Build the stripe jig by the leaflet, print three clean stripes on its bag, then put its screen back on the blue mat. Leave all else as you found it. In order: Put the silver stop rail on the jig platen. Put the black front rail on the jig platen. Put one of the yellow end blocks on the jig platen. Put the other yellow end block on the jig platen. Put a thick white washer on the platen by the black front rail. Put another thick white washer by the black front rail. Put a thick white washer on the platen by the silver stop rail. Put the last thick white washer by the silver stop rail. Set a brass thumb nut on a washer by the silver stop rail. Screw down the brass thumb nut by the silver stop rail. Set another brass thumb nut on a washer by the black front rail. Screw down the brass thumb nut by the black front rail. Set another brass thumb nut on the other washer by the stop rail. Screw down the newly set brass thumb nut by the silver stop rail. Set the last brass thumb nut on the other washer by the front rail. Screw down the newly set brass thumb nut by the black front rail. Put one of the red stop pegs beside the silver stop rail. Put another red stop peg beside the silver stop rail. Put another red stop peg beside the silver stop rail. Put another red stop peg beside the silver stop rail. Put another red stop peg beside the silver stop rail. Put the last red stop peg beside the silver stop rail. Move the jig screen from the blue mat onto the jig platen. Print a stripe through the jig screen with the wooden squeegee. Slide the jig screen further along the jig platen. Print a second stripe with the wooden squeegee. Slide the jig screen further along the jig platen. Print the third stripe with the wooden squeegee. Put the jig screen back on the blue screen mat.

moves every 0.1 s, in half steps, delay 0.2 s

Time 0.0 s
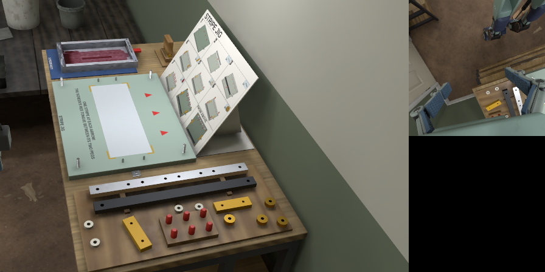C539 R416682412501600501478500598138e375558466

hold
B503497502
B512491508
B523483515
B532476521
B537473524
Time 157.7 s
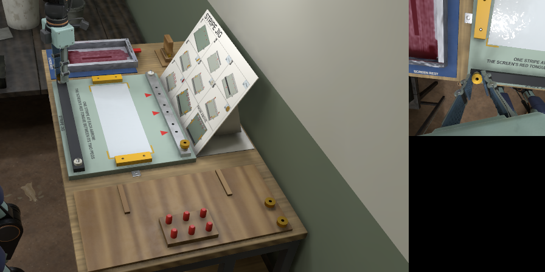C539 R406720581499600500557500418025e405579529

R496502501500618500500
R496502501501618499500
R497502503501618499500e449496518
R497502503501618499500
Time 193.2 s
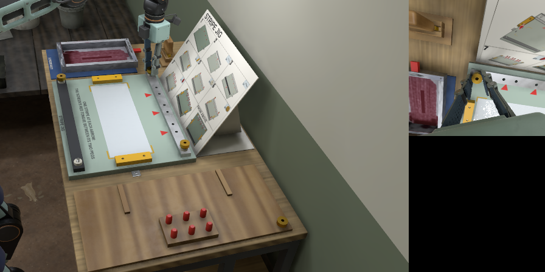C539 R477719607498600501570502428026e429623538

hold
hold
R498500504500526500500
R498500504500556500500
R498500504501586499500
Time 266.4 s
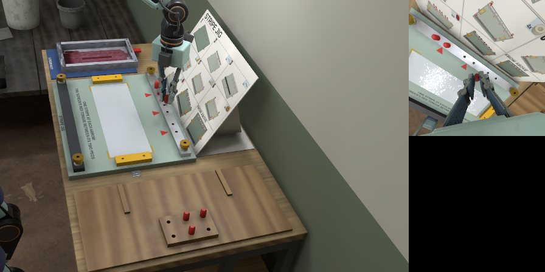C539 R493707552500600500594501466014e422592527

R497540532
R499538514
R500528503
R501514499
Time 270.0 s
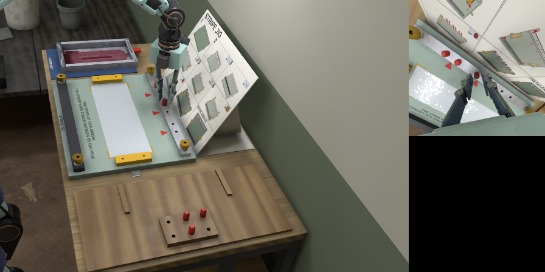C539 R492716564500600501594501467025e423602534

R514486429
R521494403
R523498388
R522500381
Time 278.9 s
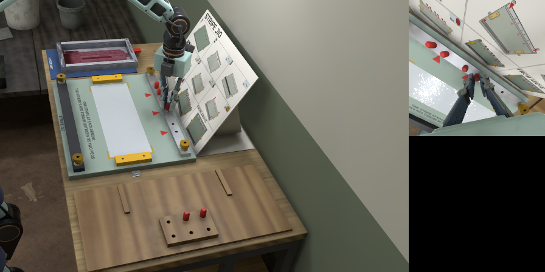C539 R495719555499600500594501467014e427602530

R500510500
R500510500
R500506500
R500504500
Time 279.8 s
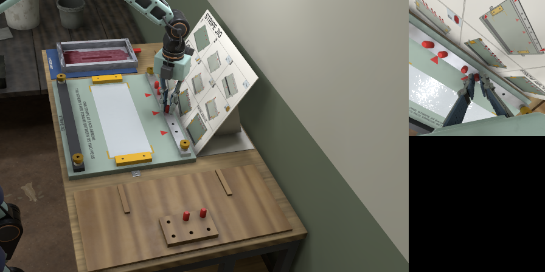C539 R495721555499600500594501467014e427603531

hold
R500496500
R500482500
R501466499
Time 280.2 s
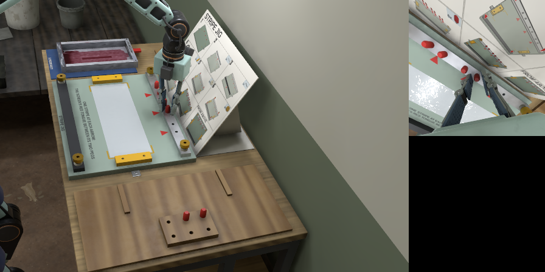C539 R495722555499600500594501467025e427603531

R503452492
R507452478
R512468454
R519486429
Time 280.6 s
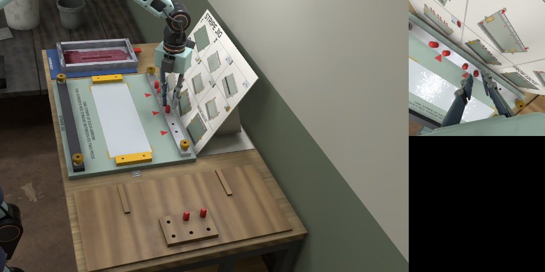C539 R496714554499600501594501467025e426599530

R527496401
R532498383
R532500380
R535498377
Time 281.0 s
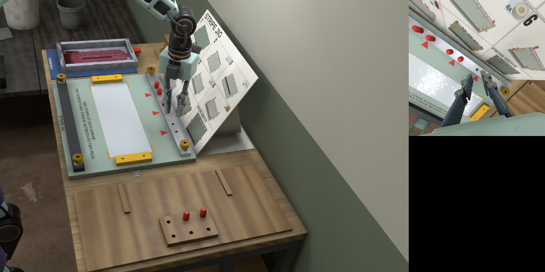C539 R500711537499600501594501467025e428594523

R535498380
R532500380
R532500377499502499500
R532500380
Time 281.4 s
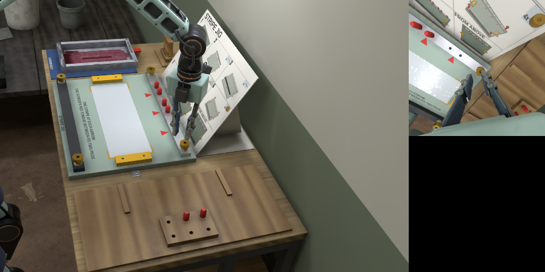C539 R508710510499600501594501467025e435592510

R535500377
R535500377
R535498377
R532498383
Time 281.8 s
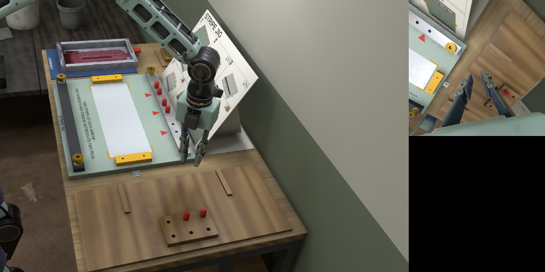C539 R515710483500600501594501466025e441594497

R530500398
R525506414
R516516437500502500500
R509524465
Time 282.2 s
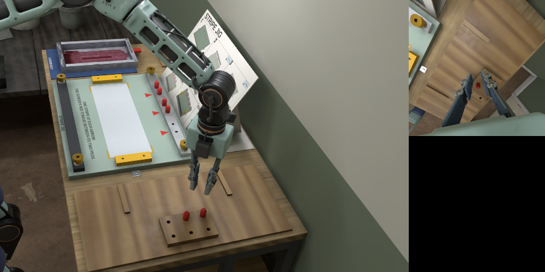C539 R522710459500600501594501466025e447600483

R505526485
R502520496
hold
hold
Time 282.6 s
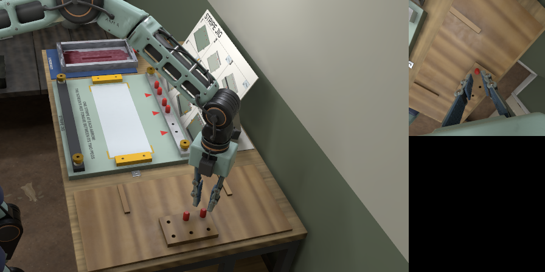C539 R524715452499600501594501465025e450605477

hold
hold
hold
R503506503
R503514506501498499500
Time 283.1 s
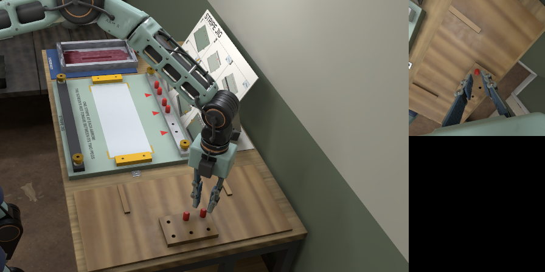C539 R524716452500600501594501465026e451606477

R501522504
R500524500
R500524500
R500524500
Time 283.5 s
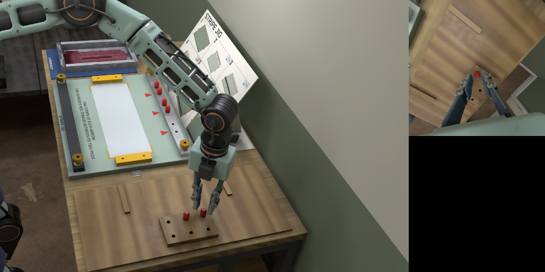C539 R524719453500600501594500466026e451607477

R500518500
R500512500
R500506500
hold
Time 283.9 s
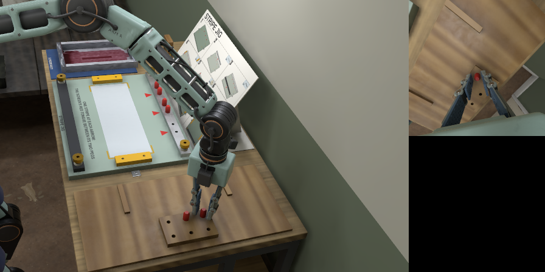C539 R525723453500600501594500466025e452610476

R500500500500500500474
hold
hold
hold
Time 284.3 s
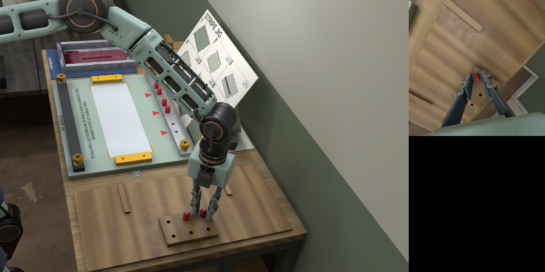C539 R525724453500600501594500466021e452611476

hold
hold
hold
hold
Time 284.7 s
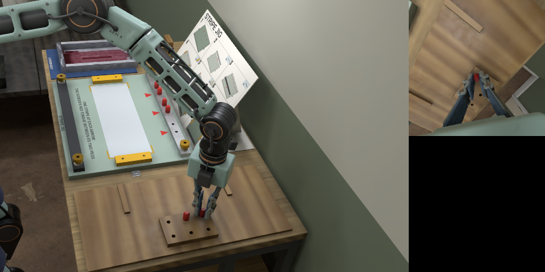C539 R525724453500600501594500466014e452611476

R500486500
R500470500
R498446504
R496432514
R490438536
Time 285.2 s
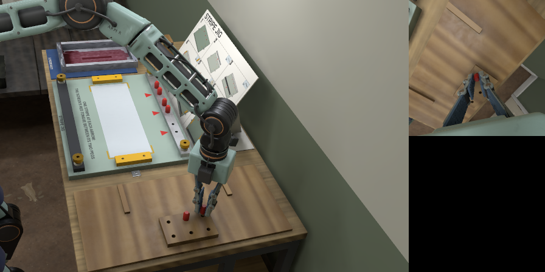C539 R524720453500600501594500466014e452609476

R482456561
R475476589499500501500
R470492607
R468500620
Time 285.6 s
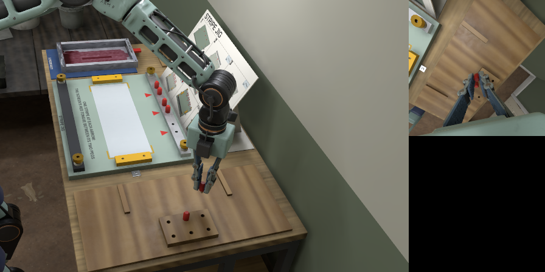C539 R522708463501600501594500466014e447599482

R468500620
R466500621
R465498623
R466498624
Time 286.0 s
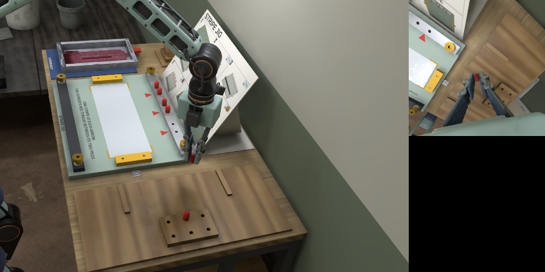C539 R514707489500600501594500466014e441593496

R466498624
R468500620
R468500617
R472506606
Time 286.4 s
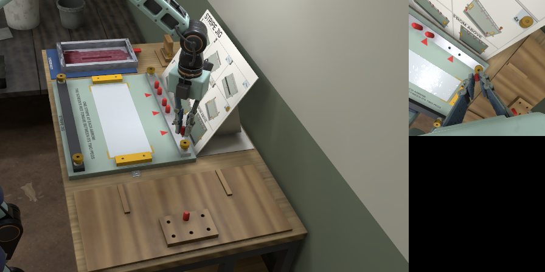C539 R507707515500600500594500466014e434591510

R477512585
R484528557
R491540532
R498538515
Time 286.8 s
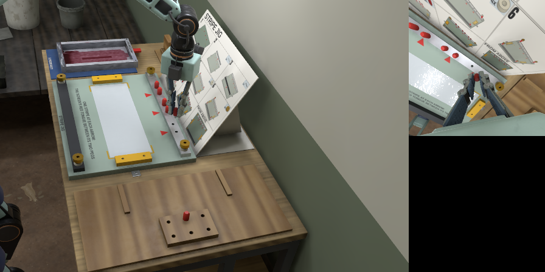C539 R501709537500600500594500466014e429593520

R498528504
R500514500
hold
R500500500
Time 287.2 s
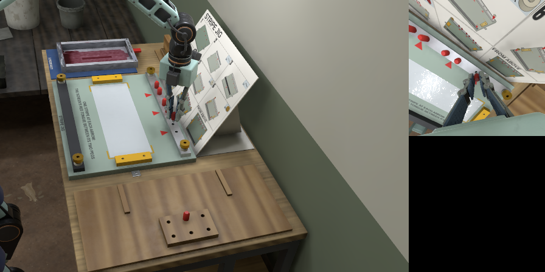C539 R500716539499600501594501466014e430597523

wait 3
R500502503
R500506506500498500500
R500508506
R500508503501498499500
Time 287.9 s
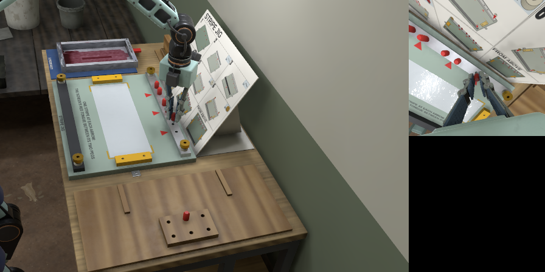C539 R500717540500600501594501466014e430597523

R500506500
R499504499
R500504500
R500504500
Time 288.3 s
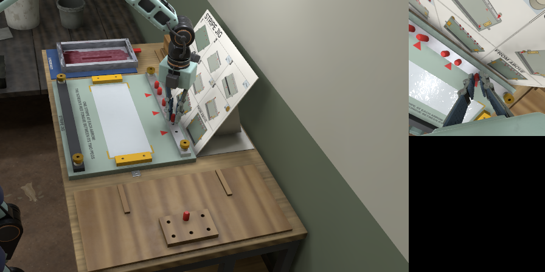C539 R500718540500600501594500467014e430598523

R501506501
R500508500
R500510500
R500510500
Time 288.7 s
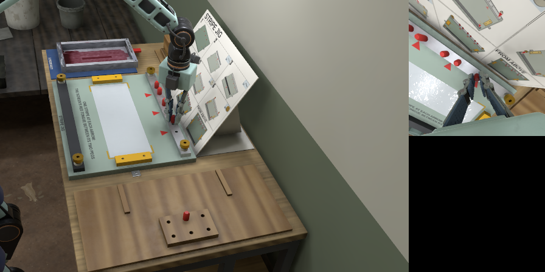C539 R500720540500600501594500467014e431599523

R500508500
hold
R500502500
hold
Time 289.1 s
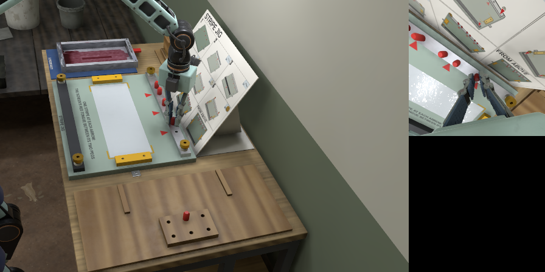C539 R500721540500600501594500467014e431600524

hold
R500500500500500500511
hold
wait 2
R500494500
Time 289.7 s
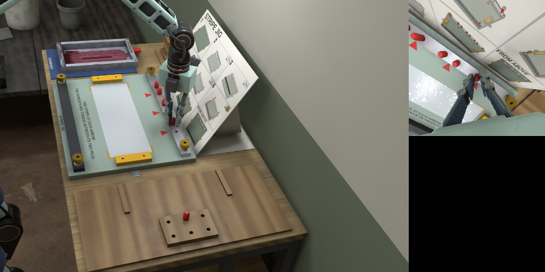C539 R500721540500600501594500467021e431600524

R500480500
R500464497
R502450490
R504454472
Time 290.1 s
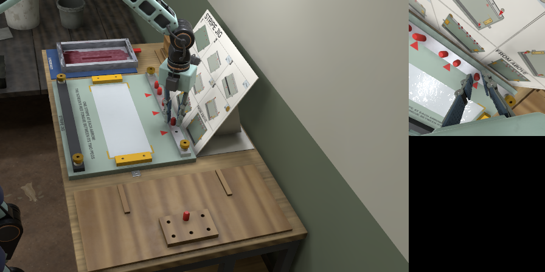C539 R500720540500600501594500467025e431599523

R507472448499500501500
R511488420
R516496397
R516500381
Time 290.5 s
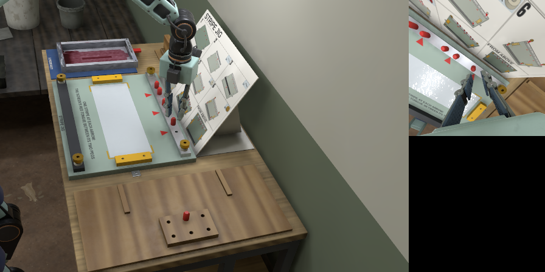C539 R501711534500600501594500467026e429593520

R517500378500502500500
R518500374
R518500376
R517498378499500501500
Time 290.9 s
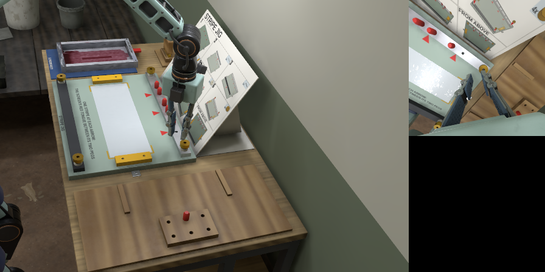C539 R505710509500600501594500466026e434589508

R517498375
R518500376
R518500376500502500500
R516500381
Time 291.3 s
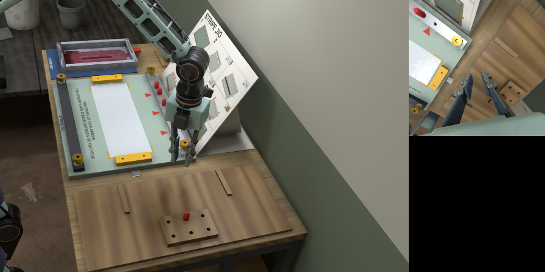C539 R509710482500600501594501466026e439589495

R516498397
R510506418
R507520445
R505526466
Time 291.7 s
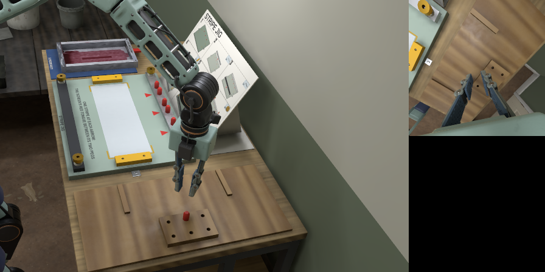C539 R513710456500600501594501465026e444593481

R502524487
R500516497
R500508500
hold
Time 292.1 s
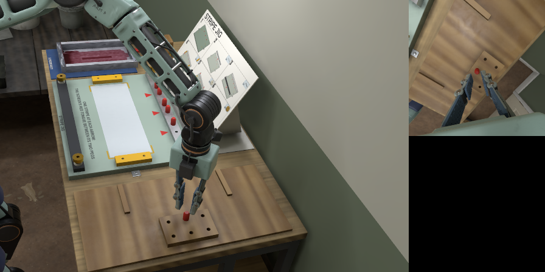C539 R514715448500600501594501465026e446597476

hold
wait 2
R501506504
R503514506499500499500
R501520504
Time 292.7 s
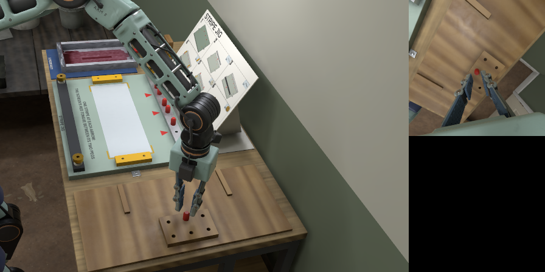C539 R514716448500600501594500465025e447597476

R501522501
R500524500
R500524500
R500520500
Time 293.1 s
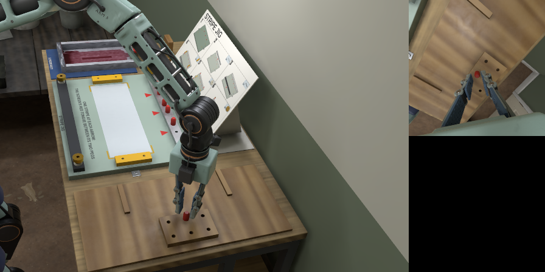C539 R514719449500600500594500465026e448599477

R500512500
hold
R500502500
R500502500500500500474
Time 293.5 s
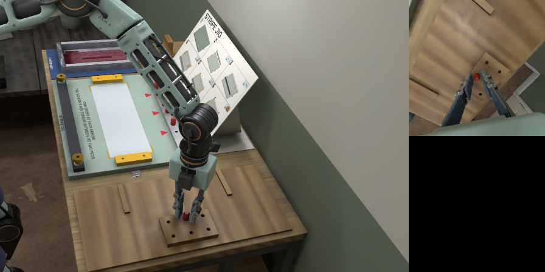C539 R514724449501600500594500465025e449602476

hold
hold
hold
hold
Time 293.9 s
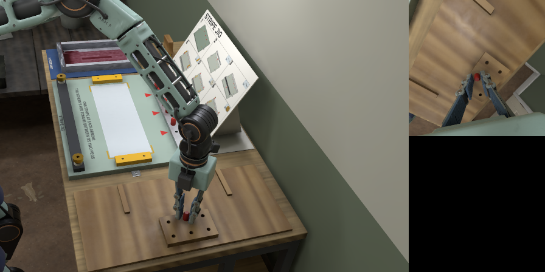C539 R514724449500600500594500465017e449602476

hold
hold
hold
R500486500
R500472500
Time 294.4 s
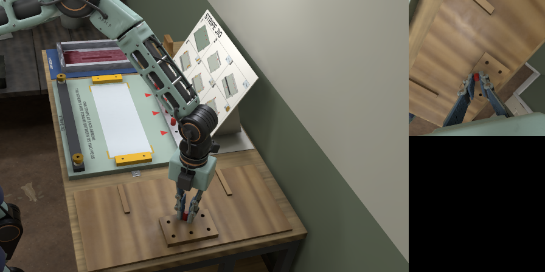C539 R514724449501600500594500465014e449602476

R500450506
R498434513
R497438530
R494454551
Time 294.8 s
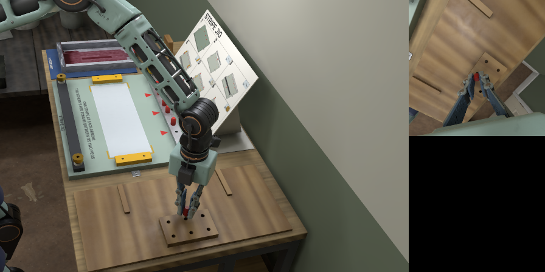C539 R514718449501600500594499465014e447598477

R490476579
R487490600
R485496615
R485498615
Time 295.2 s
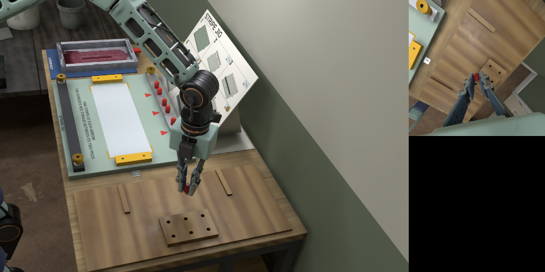C539 R513708460501600500594499465014e442591484

R485500621
R486500622
R485500621
R485498618
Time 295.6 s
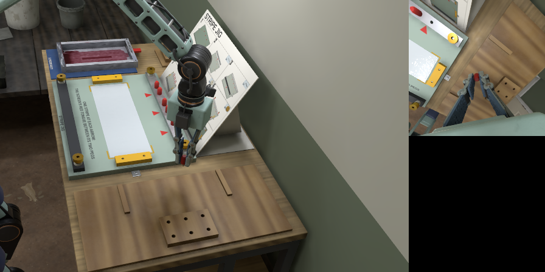C539 R509707485500600500594500465014e437588497

R485498618
R485500613
R489508593500500500500
R492518575
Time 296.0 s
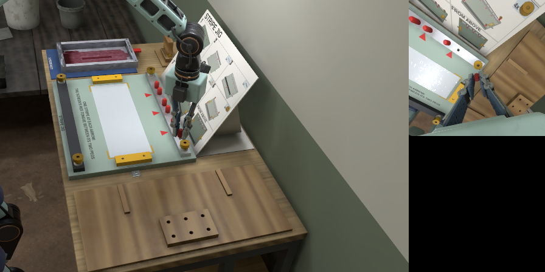C539 R506707512500600500594500465014e432589510

R494530551
R496540528
R499536511
R500526503
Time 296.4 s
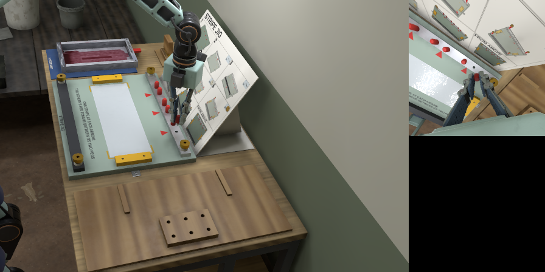C539 R503711529500600499594500465014e431594518

R500510500
hold
R500500500
hold
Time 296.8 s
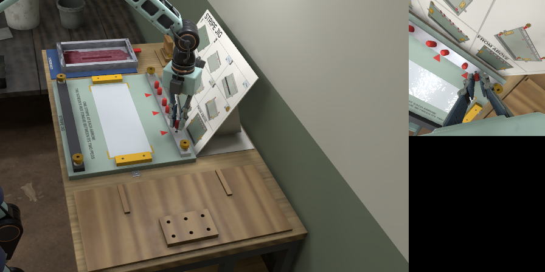C539 R503716530500600500594500465014e432597519

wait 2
R499502501
R500504506500498500500
R501506507
R501508504500498500500
R499508501
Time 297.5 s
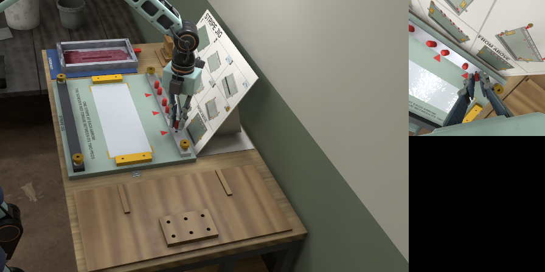C539 R503717531500600500594500466014e432597520

R500506500
R500504500
R501504499
R501506499
